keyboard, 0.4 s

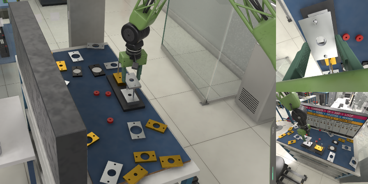R 47 841 1160, 0 100 1, -93 0 -36, 58. Base. Camera 973, 6 62 79, 100 -9 0

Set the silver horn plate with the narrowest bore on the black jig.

> f24 x10
